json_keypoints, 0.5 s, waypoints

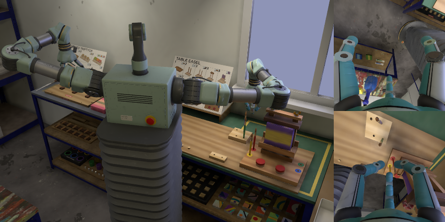R 401 -491 250, -1 -3 -100, -52 -86 3, 26, tips 0 -21 147, 18 10 147, -18 11 147. L 239 450 445, 0 0 -100, 48 -88 0, 142, tips 0 82 147, 71 -41 147, -71 -41 147. Base. Camera -1170 -412 1131, 84 21 -50, 22 -97 -3
{"right": {"points": [402.0, -487.5, 370.2, 412.8, -471.4, 249.6, 389.1, -510.8, 251.0], "thumb": [0.0, -21.0, 146.9], "index": [18.0, 10.5, 146.6], "middle": [-18.3, 10.7, 146.9]}, "left": {"points": [238.5, 449.6, 565.3, 277.5, 378.9, 445.1, 200.4, 521.5, 445.5], "thumb": [0.0, 82.0, 146.6], "index": [71.1, -41.0, 146.5], "middle": [-71.1, -41.0, 146.6]}, "base": [0.0, 0.0, 0.000]}

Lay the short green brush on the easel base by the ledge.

{"right": {"points": [407.1, -473.4, 374.2, 417.6, -457.9, 253.5, 394.4, -497.2, 255.1], "thumb": [0.0, -21.5, 146.9], "index": [17.2, 9.6, 146.6], "middle": [-18.3, 10.8, 146.9]}, "left": {"points": [244.0, 464.2, 559.3, 282.6, 392.4, 439.6, 205.4, 534.9, 439.0]}, "base": [-0.6, -4.3, 0.010]}
